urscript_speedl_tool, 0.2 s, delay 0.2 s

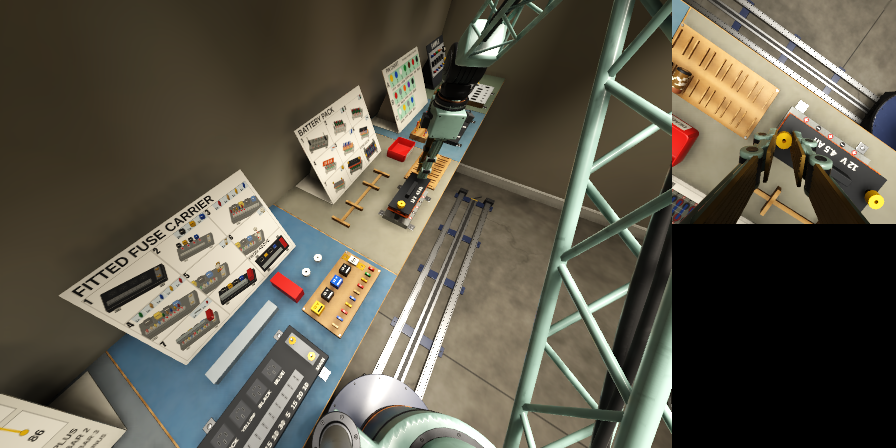R 325 547 664, 0 100 0, -13 0 -99, 23. Base. Camera 1513, 0 80 60, 100 0 0

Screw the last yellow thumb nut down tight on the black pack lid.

speedl(in_tool([0.000, 0.000, 0.000, 0.00, 0.00, 1.53]), a=5)
rq_move(234)
set_base([0.000, 0.000, 0.00])
